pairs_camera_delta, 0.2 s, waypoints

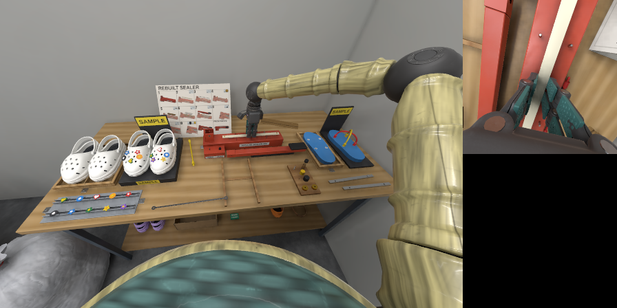R 109 -118 861, 0 70 71, -11 -71 70, 19. Base. Camera 609, 0 -70 -71

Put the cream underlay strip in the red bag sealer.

position x=+0 y=+3 z=+4 grip=-6 | base forward=+0 left=+0 turn_left=+0.0
